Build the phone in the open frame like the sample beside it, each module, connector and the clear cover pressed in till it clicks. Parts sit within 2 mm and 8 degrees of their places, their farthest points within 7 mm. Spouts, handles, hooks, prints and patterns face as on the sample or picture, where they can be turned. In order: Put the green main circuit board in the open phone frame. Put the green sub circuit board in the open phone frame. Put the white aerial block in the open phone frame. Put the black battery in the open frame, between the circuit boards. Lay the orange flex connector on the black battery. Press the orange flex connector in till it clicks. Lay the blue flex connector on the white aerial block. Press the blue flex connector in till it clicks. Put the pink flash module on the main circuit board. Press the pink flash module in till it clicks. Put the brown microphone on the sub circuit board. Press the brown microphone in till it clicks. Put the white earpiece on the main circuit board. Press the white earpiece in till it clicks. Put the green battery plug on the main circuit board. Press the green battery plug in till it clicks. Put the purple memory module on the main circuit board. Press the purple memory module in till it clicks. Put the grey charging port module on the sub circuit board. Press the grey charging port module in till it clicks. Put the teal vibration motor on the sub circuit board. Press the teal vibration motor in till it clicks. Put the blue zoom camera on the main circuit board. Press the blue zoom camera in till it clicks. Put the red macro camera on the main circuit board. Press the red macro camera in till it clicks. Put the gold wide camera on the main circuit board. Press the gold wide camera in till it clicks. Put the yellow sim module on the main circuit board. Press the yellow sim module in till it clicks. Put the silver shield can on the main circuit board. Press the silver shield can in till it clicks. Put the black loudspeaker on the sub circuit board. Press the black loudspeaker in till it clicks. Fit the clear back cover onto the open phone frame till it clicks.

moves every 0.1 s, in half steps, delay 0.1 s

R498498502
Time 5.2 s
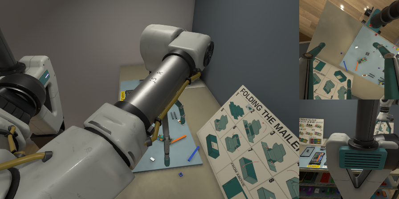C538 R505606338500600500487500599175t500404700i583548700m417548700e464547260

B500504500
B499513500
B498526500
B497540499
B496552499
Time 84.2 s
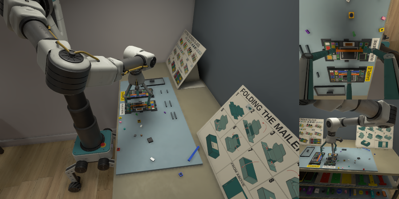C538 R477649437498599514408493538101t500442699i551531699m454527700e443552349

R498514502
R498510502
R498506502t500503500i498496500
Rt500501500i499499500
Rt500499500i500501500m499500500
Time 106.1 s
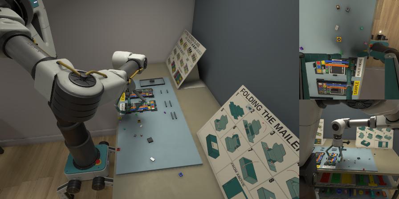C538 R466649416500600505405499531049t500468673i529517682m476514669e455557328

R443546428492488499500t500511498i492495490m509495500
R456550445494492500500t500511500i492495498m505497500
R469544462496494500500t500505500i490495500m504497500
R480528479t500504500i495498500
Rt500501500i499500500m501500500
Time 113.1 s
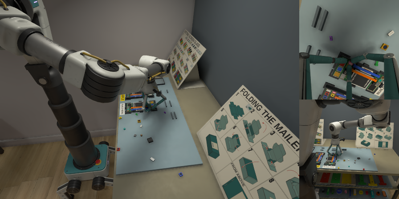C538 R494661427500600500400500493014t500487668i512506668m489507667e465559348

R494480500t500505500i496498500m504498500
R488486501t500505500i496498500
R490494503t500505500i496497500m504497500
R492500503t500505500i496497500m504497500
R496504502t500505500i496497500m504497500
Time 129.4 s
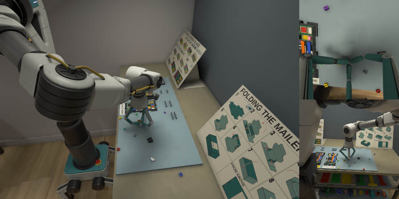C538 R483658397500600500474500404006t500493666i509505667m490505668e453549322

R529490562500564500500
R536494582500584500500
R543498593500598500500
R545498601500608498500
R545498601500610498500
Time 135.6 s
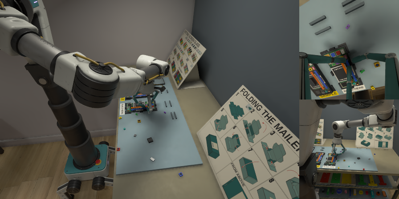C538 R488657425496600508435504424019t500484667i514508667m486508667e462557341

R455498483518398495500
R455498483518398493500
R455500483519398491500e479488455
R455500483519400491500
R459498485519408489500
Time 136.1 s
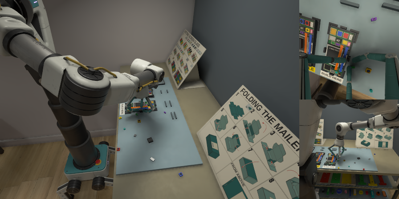C538 R480657422492598516497515401020t500484667i514508667m486508667e458556332

R463498487517420491500
R471502490513438491500
R479504493510456493500
R488504497
hold
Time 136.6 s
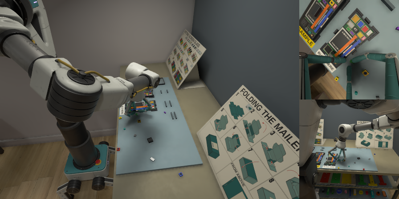C538 R474657420489597521542524412020t500484667i514508667m486508667e455555327

hold
hold
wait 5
R496506506500494500500
R497514508500490500500
R497518508
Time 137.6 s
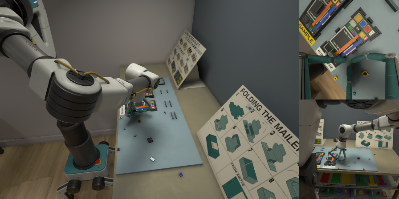C538 R473658420489597521546524414020t500484667i514508667m486508667e455555326

R496516506
R496510504
R496506502t500503500i498499500m502499500
Rt500505500i496498500m504498500
Rt500505500i496498500
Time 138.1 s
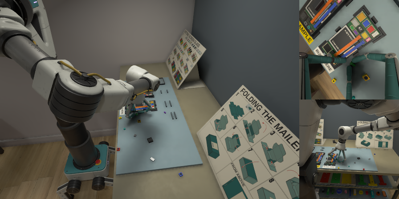C538 R473661421488597521548524416017t500485667i513507667m487508667e455557328

Rt500505500i496498500m504497500
Rt500501500i499500500m501499500
Rt500502499i498499499m502499499
Rt500502499i497499499m503499499
R498494502
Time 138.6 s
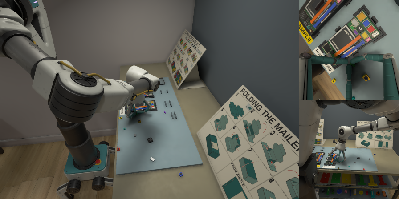C538 R473661421488597521548524416008t500491667i510506667m490505667e455557328

R498490502m503499499
R498478502i497499499
R498472502
R500472506498508500500
R503478510494520500500
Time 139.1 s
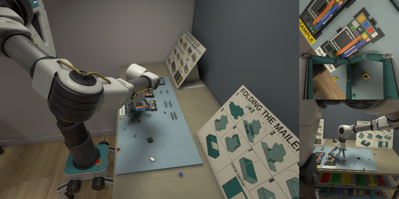C538 R473658421488597521548524416007t500492666i510505668m490505668e455556327

R509486517492542501500
R514492525488560501500
R518496531488580501500
R521498537486592499500
R523498538488600499500e519508537
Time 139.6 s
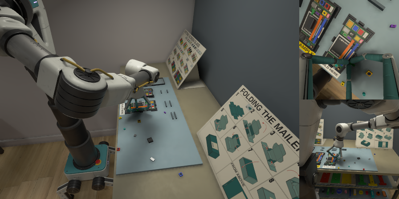C538 R476657424494598518517519403007t500492666i510505668m490505668e457556330

R525498540490604497500
R527496540492606495500
R525498540496606494500
R525498540497606492500
R525498538501606490500
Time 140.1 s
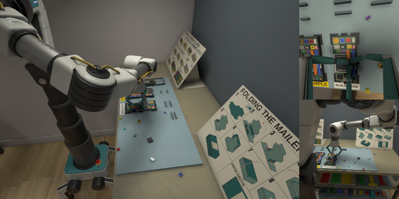C538 R482657431506599512452513413007t500492666i510505668m490505668e461558338

R525498540503606490500
R525498538505604488500
R523498536507596487500
R518498533507584489500
R514498525507564491500
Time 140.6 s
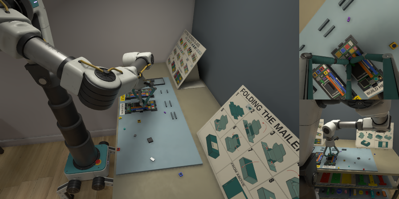C538 R488657438519598505409520463007t500492666i510505668m490505668e461565347

R509498517506544494500
R505498510504526496500
hold
hold
hold
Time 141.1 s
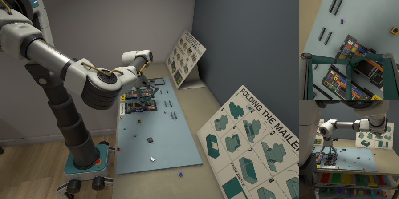C538 R490657440523597503404524487007t500492666i510505668m490505668e461568351

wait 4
R498498502
hold
hold
R498504502500498498500
R500510502
R500514502
R498512502
R498510502
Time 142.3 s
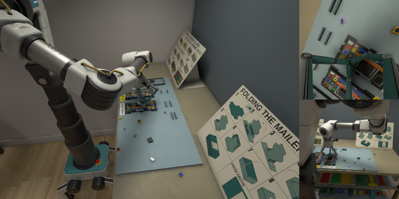C538 R490658440524597503404524487007t500492666i510505668m490505668e461569352

hold
Rt500498500i498500499m501500499
R498500502t500495501i501501500m499501500
Rt500494501i502502500m498502500
Ri503502500m497502500
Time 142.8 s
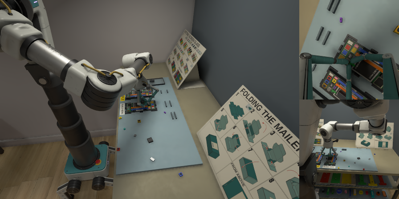C538 R490659440524597503404524487008t500490667i510505667m490505667e460570352

Rm498502500
Rt500499500m499501500
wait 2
R498490502
R498484502t500503500i497499500m502499500
R498482502498500504500t500505500i496498500m504497500
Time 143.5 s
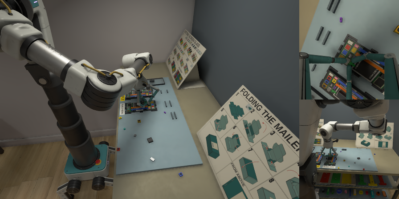C538 R490659440524597503404524486016t500486667i513507667m487507668e460570352

R496486500499500510500t500505500i496498500
R494492500497500518500t500505500i496497500m504498500
R492496501496500526500t500505500i496498500m505498500
R490496501496500530500t500505500i496498500m505498500
R490496503496500530500t500504500i496498500m504497500
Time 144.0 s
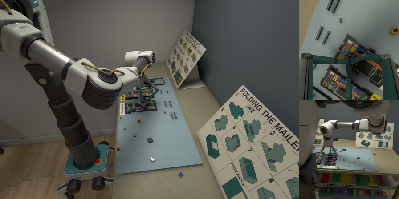C538 R489658440517599502402517486002t500493667i507504667m493504668e461569353

R492496503496500524500t500502499i498499499m502499499
R494498500497500518500t500503498i496498498m504498498
R496502500i496497497m504498497
R496506500t500503498
R496510502
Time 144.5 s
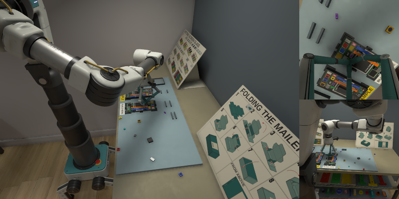C538 R487658440501600500401501486000t500495668i506503668m495503668e462569356

R498512502i496498498m504498498
R498514502
R498516502
R496518500
R496522500t500508496i490494494m510494494
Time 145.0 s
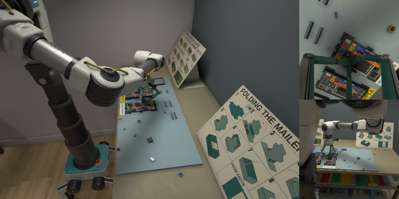C538 R487659440500600500401500486000t500496667i506504668m495503668e462569356

R496528500t500513492i484490489m516490489
R496532500t500515491i481488487m519489487
hold
Rt500513493i482489490m518488490
hold
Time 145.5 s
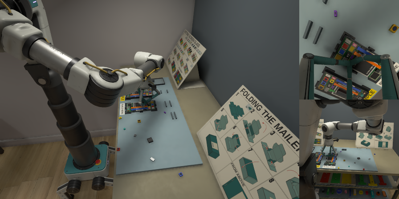C538 R488661440501600501401501486000t500498663i505504664m496504664e462570357

hold
R496504498
R496486498498498502500
R502476496498488502500
R509472491500476502500m517489489
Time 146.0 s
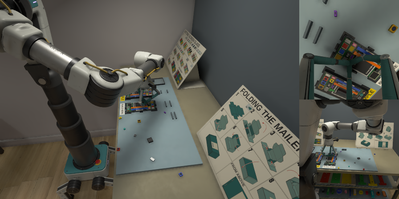C538 R487660440500600500401500485000t500497665i504503666m496503666e462570357

R519476485504454502500t500508494i488493492m511493492
R528484476506432502500t500497499i499500498m500499498
R540492469510412501500t500490502i507504501m492504501
R548496464512398499500t500490502i508505501m492505501
R551498462514390499500i507504502
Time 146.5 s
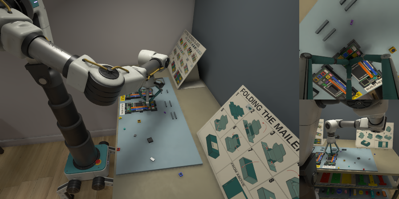C538 R492657436498600503413500450006t500490666i507504666m492504666e463566353

R553498462514384497500
R555498460514384495500
R553498462516382493500
R553498460517382491500
R553498462517384491500
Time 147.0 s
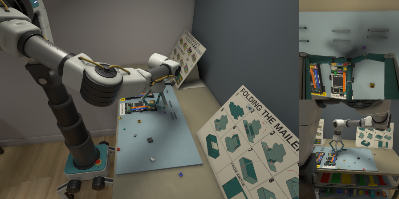C538 R503657429495599510472508404016t500486667i512507667m488507667e463562348

R550498464517394491500
R544498469515408491500
R532502478511430491500
R521506484510450493500
R510508493
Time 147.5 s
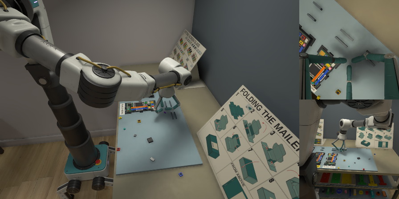C538 R511657423492598516534518408016t500486667i512507667m488507667e463561345

R504504498502486498500
R500502500500494498500
hold
hold
hold
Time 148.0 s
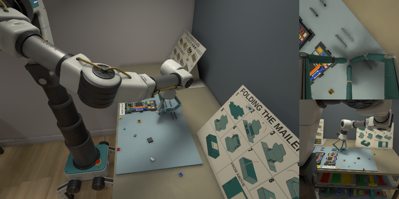C538 R513658422492598517543519412016t500486667i512507667m488507667e462561345

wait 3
R498498500500490500500
R498500500500480500500
R498500500500474500500
R498500502500474500500
R496504502500482500500
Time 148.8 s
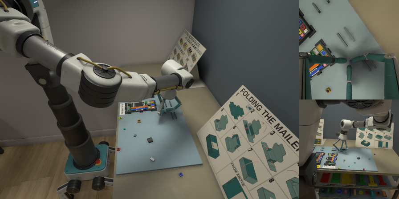C538 R512659422490598516551519416016t500486667i512507667m488507667e463561346

R496508502
R494510504
R496510504
R496508504
Rt500503500i498499500m502498500
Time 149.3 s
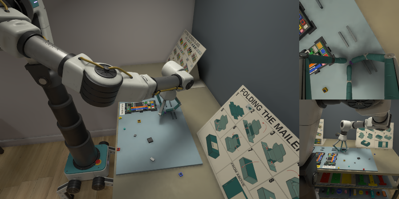C538 R512661422489598516556519419016t500486667i512507667m488507667e463562348

Rt500505500i496497500m504497500
hold
Rt500505500i496497500m504498500
Rt500505500i496498500m504498500
Rt500505500i499500500m500500501
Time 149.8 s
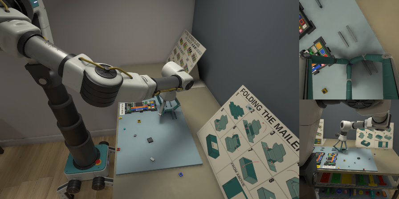C538 R512661422489598516556519419005t500492667i509504668m492504667e463563348

Rt500505500i500501500m500501500
Rt500500499i497499498m503499498
Rt500499499
R498494502t500500499i495497498m505497498
R498488502
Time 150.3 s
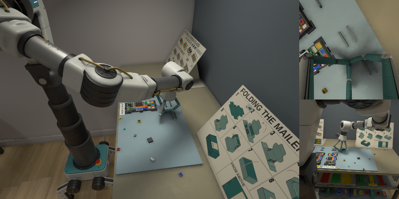C538 R512661422489598516556519419003t500495667i508503668m492504668e463563348

R498478502
R494470502i495499498
R481472511500508500500
R464478523500518500500
R433486543498536498500
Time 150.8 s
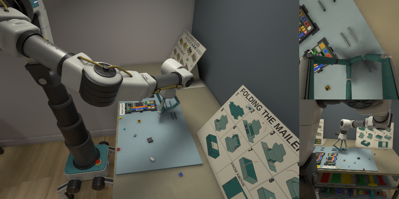C538 R511658423489598516554519418002t500495667i508503668m492503668e463561347

R406492559498550498500
R389496572500558500500
R389498572500558500500
R406498559502550502500
R431498543502536502500
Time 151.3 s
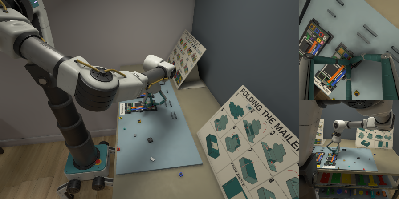C538 R494657434496598518526518405002t500495667i508503668m492503668e461562343

R460498527502522502500
R479498514
R490498507500504500500
hold
hold
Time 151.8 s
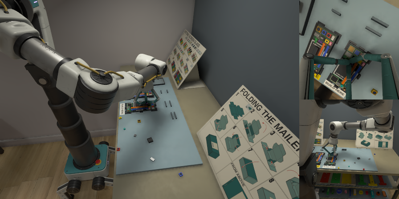C538 R488657439497598519513519403002t500495667i508503668m492503668e460564343

hold
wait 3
R498504502501502488500
R498510502502502478500e495496482
R496514500502502478500
R496512502
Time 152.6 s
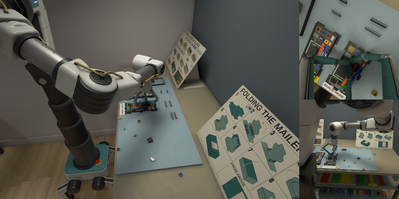C538 R488658439504598520514519403002t500495667i508503668m492503668e460564343

hold
R498506502
Rt500499500i497500498m503500498
Rt500495500i500502499m500502499
Rt500492501i502504500m498503500
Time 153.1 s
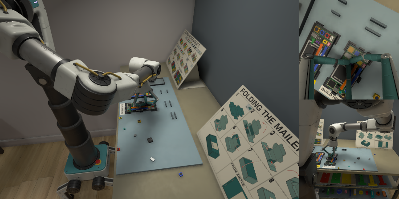C538 R488659439508598520514519403003t500495667i508503668m492504668e459564342

Ri503504500m497503500
R498498502m497502500
Rm497502500
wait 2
R498492502m499501501
R498486502t500503500i498498500m501499501
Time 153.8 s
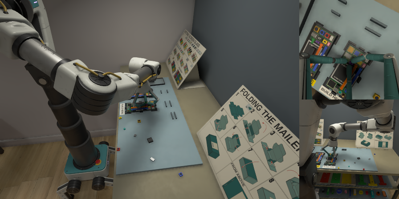C538 R488659439508598520514519403013t500487668i511507668m488507667e459564342

R498484500496500500500t500505500i496497500m504498501
R498486500492500503500t500505500i496497500m504497500
R498490498484500505500t500505500i495498500m505497500
R498494498478500508500t500505500i495498500m505497500
R500496496475500510500t500505500i495498500m505497500
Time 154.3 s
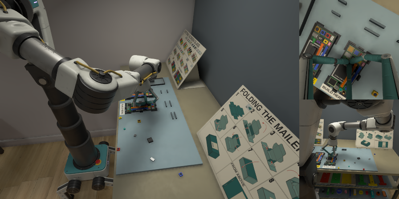C538 R488657438507598517514516402003t500493668i507504668m492504668e461563343

R498498496473500510500t500501499i499499499m501499499
R498498496479500510500t500504497i496497497m504498497
R498498498484500507500m504497497
R498502498490500505500t500504498
R498506498
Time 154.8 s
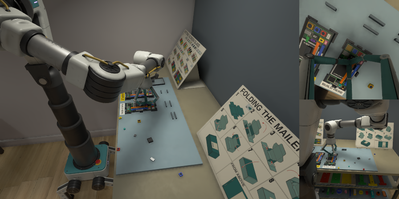C538 R488657436501600502514502401000t500495668i505503668m494503668e465562352

R498508500m504498498
R496508502
R496506502
R498504502
R498504500500506498500
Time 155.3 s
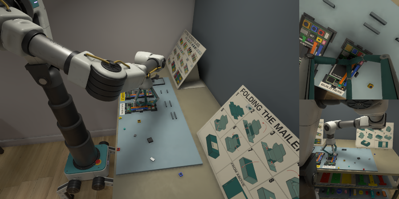C538 R488659436500600500514500401000t500495668i505503668m494503668e465562353

R498504500500512498500
R498504500500518500500
R498504500500520500500t500506497i493495496m507496496
R498508500500516500500t500511493i486492491m514492491
R498514500t500516489i480488486m520489486
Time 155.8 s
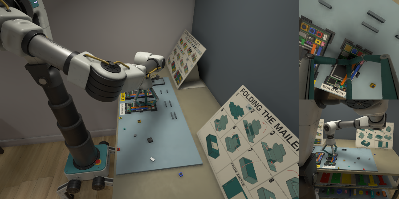C538 R488659436500600500506500400000t500496667i505504668m494503668e465563353

R498518500
R498522500i482488487m519489487
R498526498
R498530498
Rt500514492
